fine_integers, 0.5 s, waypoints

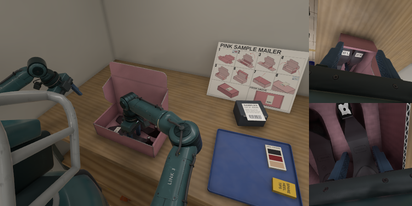R 461 78 21, -5 0 -100, -100 1 5, 50. L 425 349 185, 31 -18 -93, 94 20 27, 70. Base. Camera 22 -297 695, 66 38 -64, 45 -89 -6
46094,7832,2053,21816,-22011,-551,5029,42503,34851,18523,17814,21359,846,6986,0,0,0

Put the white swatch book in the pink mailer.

46196,6841,10059,22395,-22603,703,5029,42503,34854,18525,17812,21359,846,6986,3,-1,1
